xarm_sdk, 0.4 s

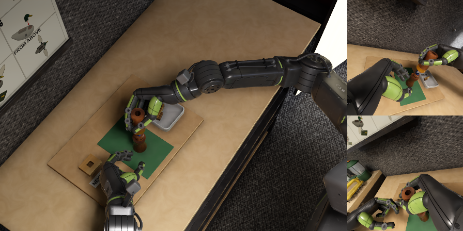R 566 -60 922, 4 85 -52, 100 -8 -6, 0, tips 15 38 123, 24 52 124, 6 52 124, -10 45 57, -22 42 51. L 528 -4 867, -8 -86 -51, -100 9 0, 23, tips 15 -28 125, 24 -66 125, 6 -66 125, -10 -40 66, -22 -39 60. Base. Camera 201 418 2006, 23 -44 -86, -86 -51 3
right.set_servo_cartesian([565.8, -60.1, 921.7, -173.4, -58.5, 79.9])
right.set_gripper_position(0)
right.move_thumb(14.8, 38.2, 122.8)
right.move_index(23.5, 51.6, 123.9)
right.move_middle(5.7, 52.4, 124.5)
right.move_ring(-9.9, 44.8, 56.8)
right.move_little(-21.9, 41.7, 50.8)
left.set_servo_cartesian([528.3, -3.8, 866.9, -180.0, -59.6, -95.4])
left.set_gripper_position(204)
left.move_thumb(14.7, -27.8, 124.6)
left.move_index(23.6, -65.6, 125.3)
left.move_middle(6.3, -66.1, 125.3)
left.move_ring(-10.0, -40.1, 66.2)
left.move_little(-21.7, -38.6, 59.9)
base.move(0.0, 0.0, 0.0)

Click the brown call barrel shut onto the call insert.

right.set_servo_cartesian([565.4, -60.5, 900.0, -173.4, -58.4, 79.9])
right.set_gripper_position(2)
right.move_thumb(12.7, 46.8, 120.0)
right.move_index(23.1, 49.7, 123.0)
right.move_middle(5.5, 49.8, 123.2)
right.move_ring(-10.2, 44.1, 56.6)
right.move_little(-21.5, 41.3, 51.4)
left.set_servo_cartesian([528.2, -3.9, 866.9, -180.0, -59.6, -95.4])
left.move_thumb(14.7, -27.9, 124.7)
left.move_index(23.6, -66.1, 125.2)
left.move_ring(-10.0, -40.9, 65.9)
left.move_little(-21.4, -38.6, 59.9)
base.move(0.1, 0.2, 0.0)
